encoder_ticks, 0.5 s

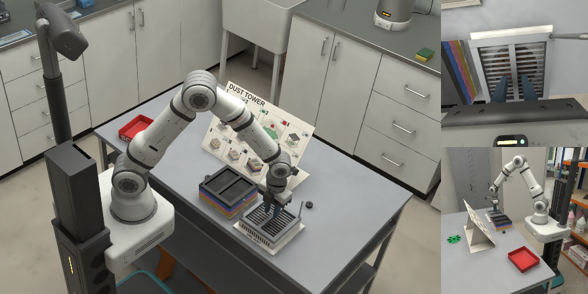R joints 47 27 114 0 39 -48, 384 -351 936, 0 0 -100, 2 -100 0, 26. Torso joints 512. Base. Camera -685 -1038 2283, 57 50 -65, 70 -72 6
2586,2354,3343,2045,2495,1497,26,512,0,0,2048

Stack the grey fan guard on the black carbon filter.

2585,2382,3352,2045,2459,1499,26,512,0,0,2048
